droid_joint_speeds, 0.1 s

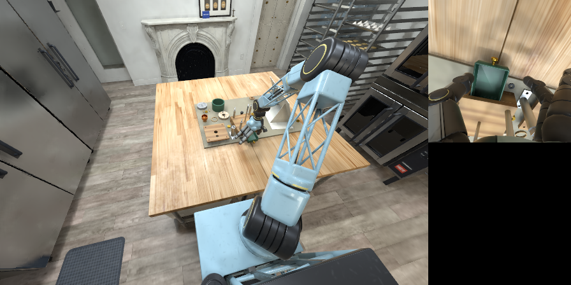R joints 41 44 23 105 -27 35 -106, 665 -254 989, 2 1 -100, -25 97 0, 106, tips 0 -67 176, 30 125 157, 0 62 178, -30 123 158. Torso joints 647. Base. Camera 15 186 1793, 62 -14 -77, -22 -98 0

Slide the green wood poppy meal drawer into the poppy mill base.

[0.11, -0.25, 0.05, 0.65, -0.23, -0.39, -0.24, 0.31, 0.000, 0.000, 0.000, 0.000, 0.000, 0.000, 0.000, 0.000, 0.000, 0.000, 0.000, 0.000, 0.000, 0.000, 0.000, 0.00]
